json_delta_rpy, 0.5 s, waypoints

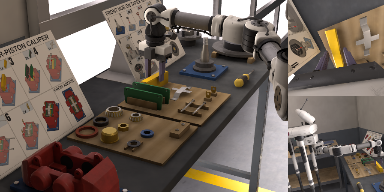R 831 -261 935, 1 0 -100, -100 0 -1, 46. Base. Camera -45 1046 1536, 53 -75 -40, -82 -58 0

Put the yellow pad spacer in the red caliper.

{"arm": {"position": {"x": -0.1, "y": 0.4, "z": -3.5}, "rotation": {"roll": 0.0, "pitch": -0.1, "yaw": 0.8}, "grip": 0.05}, "base": {"forward": -0.6, "left": 0.0, "turn_left": 0.0}}
